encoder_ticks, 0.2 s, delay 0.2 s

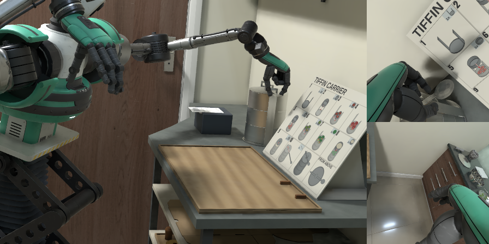R joints 119 100 -56 137 -81 102 -133, 327 -335 311, -1 0 -100, 98 -18 -1, 96, tips 15 -12 123, 21 106 124, 4 106 125, -13 107 122, -28 104 102. L joints 90 75 -62 89 58 -76 33, 587 509 193, 1 15 -99, -92 -39 -7, 11, tips 15 -28 125, 15 -65 125, 6 -43 74, -10 -41 66, -22 -39 59. Torso joints 185. Base. Camera 838 -1458 535, -26 94 -23, 95 29 8
3401,3183,1411,3606,1126,3211,531,96,15,-12,123,21,106,124,4,106,125,-13,107,122,-28,104,102,3069,2901,1341,3064,2705,1179,2423,11,15,-28,125,15,-65,125,6,-43,74,-10,-41,66,-22,-39,59,185,0,0,2048

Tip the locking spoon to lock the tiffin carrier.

3401,3183,1411,3606,1126,3211,531,96,15,-12,123,21,106,124,4,106,125,-13,107,122,-28,104,102,3069,2902,1341,3065,2706,1180,2423,3,15,-34,125,16,-62,126,6,-43,74,-10,-41,66,-22,-39,59,185,0,0,2048
